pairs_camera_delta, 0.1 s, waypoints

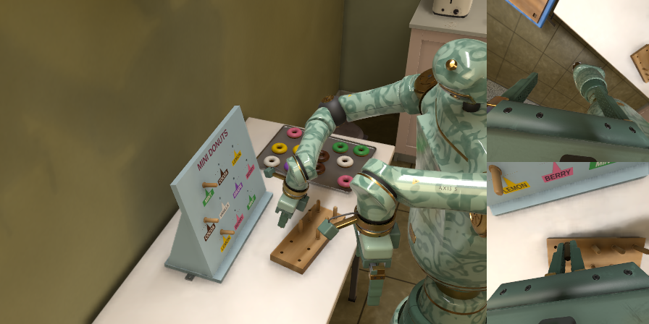R 113 167 1737, -19 73 66, 39 -56 73, 11. L 228 206 1126, 4 80 60, -1 -60 80, 110. Base. Camera 1279, -4 -80 -60

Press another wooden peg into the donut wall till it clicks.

R: position x=-24 y=-17 z=-13 rotation rx=+5.1 ry=-7.5 rz=+9.8 grip=-10 | L: position x=+0 y=+0 z=+0 | base forward=+0 left=+0 turn_left=+0.0
